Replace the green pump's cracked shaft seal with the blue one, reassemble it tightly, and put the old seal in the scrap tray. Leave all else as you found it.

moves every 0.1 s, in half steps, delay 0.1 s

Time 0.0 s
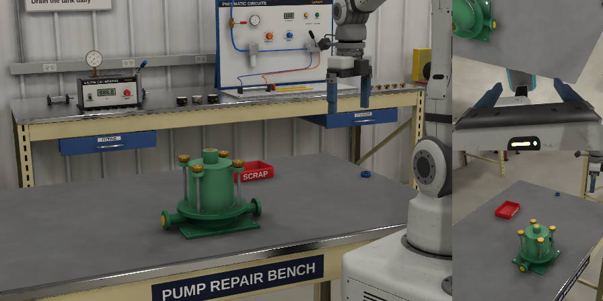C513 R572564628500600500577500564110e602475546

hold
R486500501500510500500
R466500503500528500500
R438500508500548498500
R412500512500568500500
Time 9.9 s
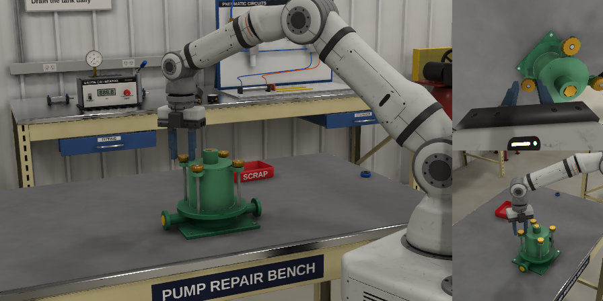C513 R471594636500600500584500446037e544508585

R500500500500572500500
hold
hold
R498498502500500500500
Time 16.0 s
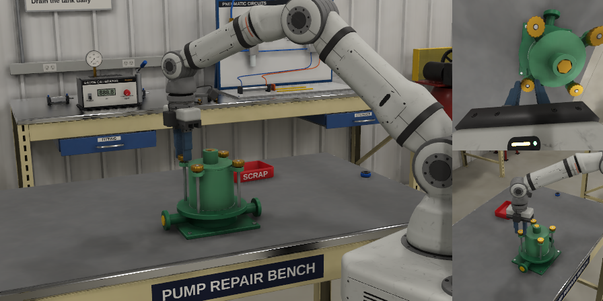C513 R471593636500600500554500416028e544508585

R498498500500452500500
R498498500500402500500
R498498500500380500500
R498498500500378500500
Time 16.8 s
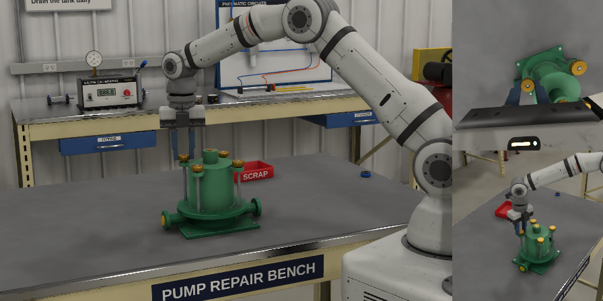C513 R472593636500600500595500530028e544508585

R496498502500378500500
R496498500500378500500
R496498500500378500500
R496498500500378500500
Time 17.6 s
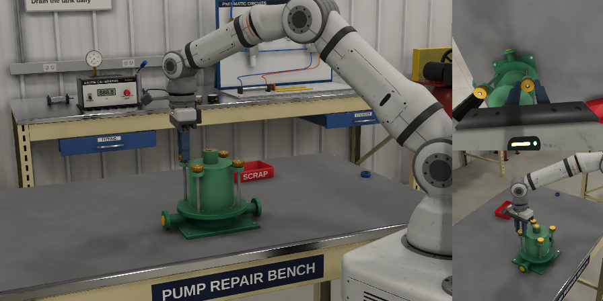C513 R472593636500600500454500589028e544508585

R496498498500378500500
R496498498500378500500
R496498498500378500500
R496498498500378500500
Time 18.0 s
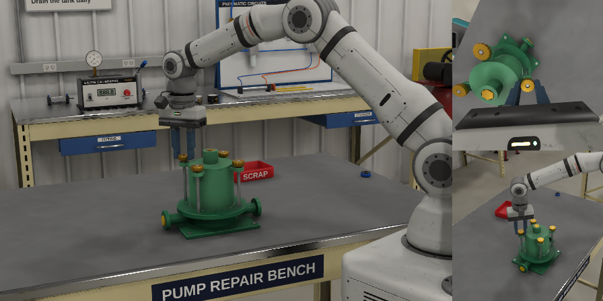C513 R472593637500600500405500533028e544508585

R496498498500378498500
R498498498500386498510
R498498498500426500509
hold
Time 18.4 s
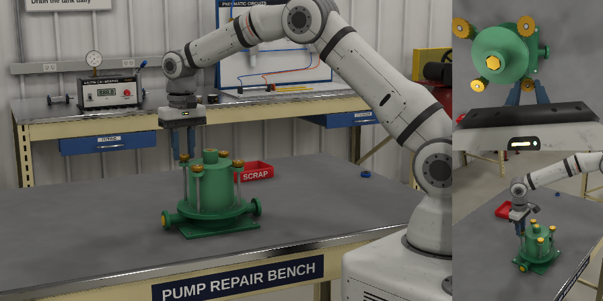C513 R471593637500600500417500444028e544508585

hold
R500500500500506500500
R500500500500548500500
R500500500500592500500
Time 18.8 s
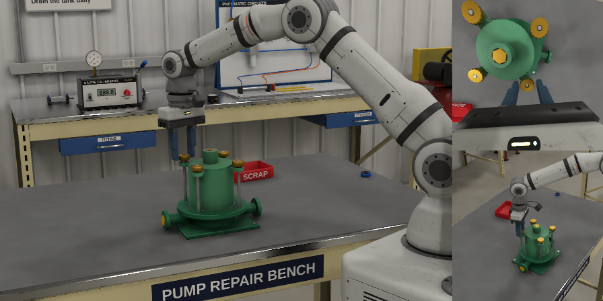C513 R471593636500600500419500441037e544508585

R500500500500614500500
R500500500500620500500
R500500500500620500500
R500500500500620500500
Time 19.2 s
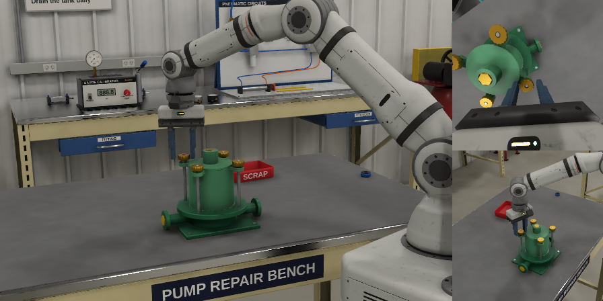C513 R471593636500600500403500523037e544508585

R502498500500620500500
R502498500500620500500
R500498498500620500500
R500500498500620500500
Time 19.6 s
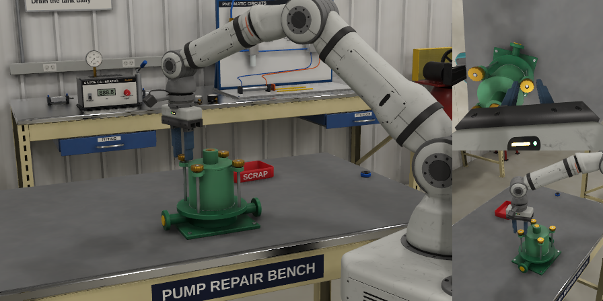C513 R471593636500600500445500584037e544508585

R500500500500620500500
R500500500500620500500
R500500500500620500500
R500500500500620500500
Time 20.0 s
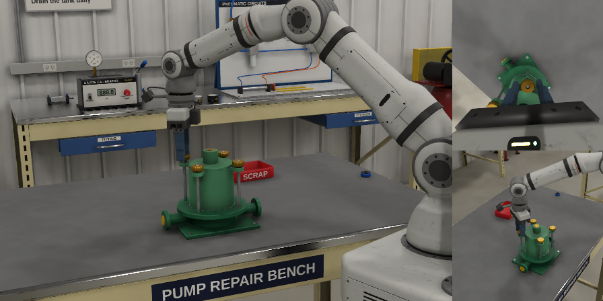C513 R471593636500600500539500592037e544508585

R500498500500620500500
R502498500502620500500
R502500500502620500500
R500500498500620502500
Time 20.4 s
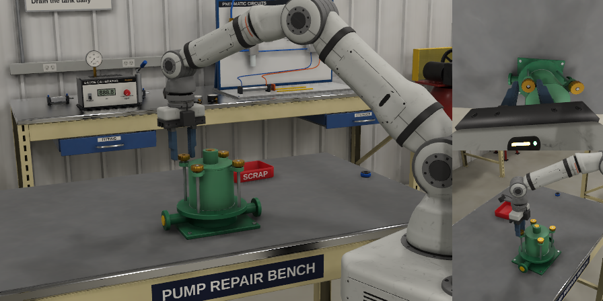C513 R471593636500600500596499529037e544508585

R500500500500620502500
R500498500500620500500
R500500500500618500500
R500500500500610500481
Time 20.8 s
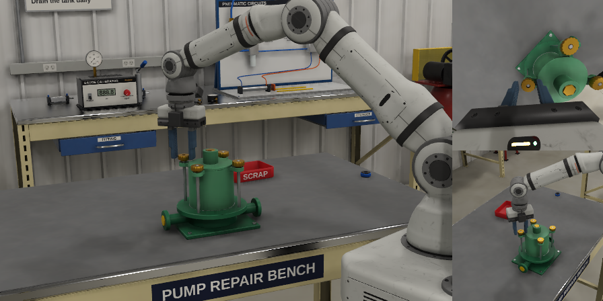C513 R471593636500600500589500455037e544508585

R500500500500572500500
hold
hold
hold
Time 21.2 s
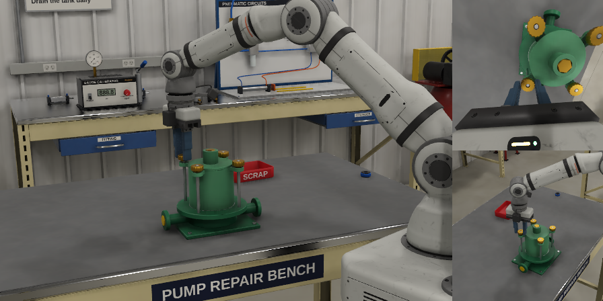C513 R471593636500600500554499416029e543508585

R500498502502500502500
hold
hold
R500498502500452500500
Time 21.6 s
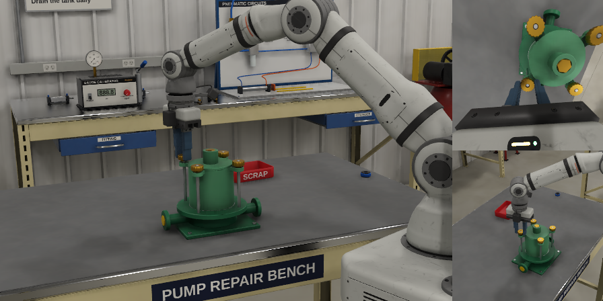C513 R471593636500600500554500416028e544508585

R500498502500404500500
R500498502500380500500
R498498502500378500500
R498498502500378500500
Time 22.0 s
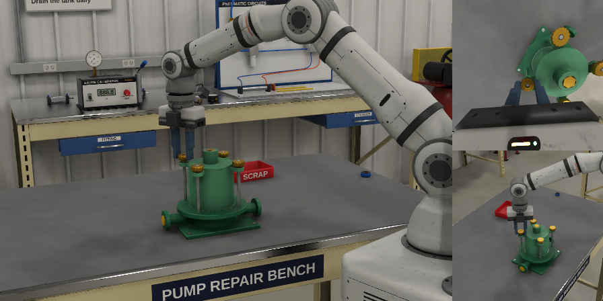C513 R471593636500600500590500456028e544508585

R498498502500378500500
R496498502500378500500
R496498502500378500500
R496498502500378500500
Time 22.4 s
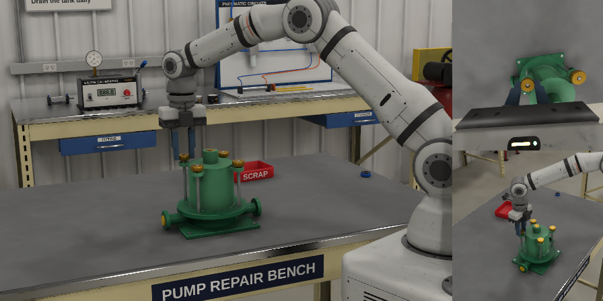C513 R472593636500600500592500540028e544508585

R494498502500378500500
R494498502500378500500
R494498502500378502500
R494498500500378502500
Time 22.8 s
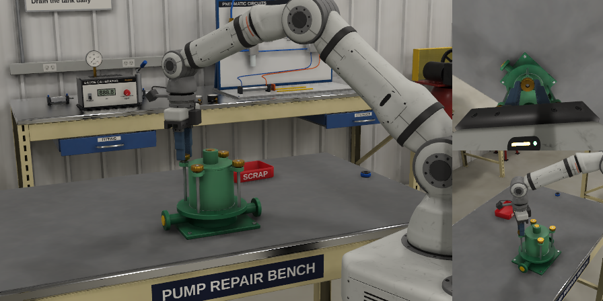C513 R472593636501600500518500598028e544508585

R494498500500378502500
R494498500500378502500
R494498498500378500500
R494498498500378500500
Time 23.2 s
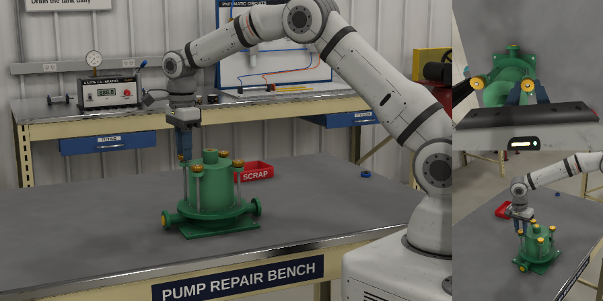C513 R472593637500600500436500577028e544508585

R494498498498378500500
R496496498498378500500
R496496498498378500500
R498492496500378502500
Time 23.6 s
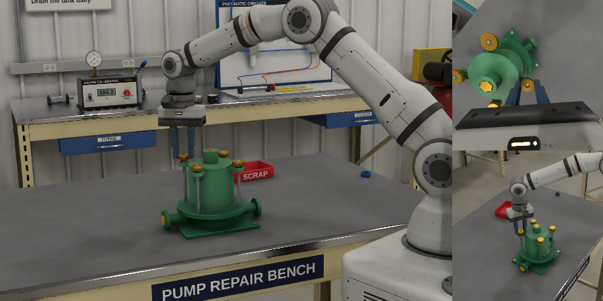C513 R472593637501600500401501512028e544508585

R498492498500386500500
R498494498500426500500
hold
hold
